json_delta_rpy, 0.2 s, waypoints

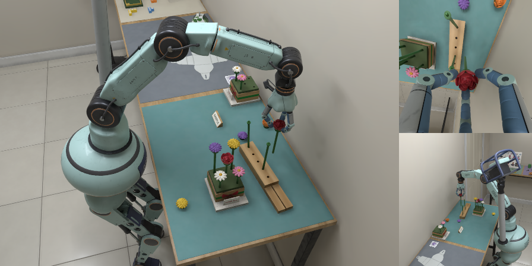R 577 -56 1098, 3 -1 -100, 100 0 3, 38, tips 0 -25 146, 24 15 146, -24 14 146. Base. Camera 316 -913 1944, -1 69 -72, 100 1 -1

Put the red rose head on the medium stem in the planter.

{"arm": {"position": {"x": -2.5, "y": 52.0, "z": 2.0}, "rotation": {"roll": 0.2, "pitch": 0.0, "yaw": 0.0}, "grip": 0.16, "thumb": {"thumb_x": 0.0, "thumb_y": 8.1, "thumb_z": -3.0}, "index": {"index_x": -10.9, "index_y": -6.4, "index_z": -4.0}, "middle": {"middle_x": 10.0, "middle_y": -5.3, "middle_z": -4.0}}, "base": {"forward": -0.3, "left": 0.1, "turn_left": 0.0}}
